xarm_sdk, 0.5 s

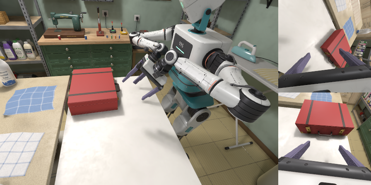R 393 -94 129, 64 -7 -76, -11 -99 -1, 128. L 455 157 221, 53 -32 -79, 67 -42 61, 128. Base. Camera 618 729 681, -24 -74 -63, -96 26 7
right.set_servo_cartesian([392.6, -93.7, 129.4, -179.6, -40.1, -6.7])
right.set_gripper_position(848)
left.set_servo_cartesian([454.9, 156.8, 220.5, 142.1, -0.5, 58.5])
left.set_gripper_position(848)
base.move(0.0, 0.0, 0.0)

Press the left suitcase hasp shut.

finish()
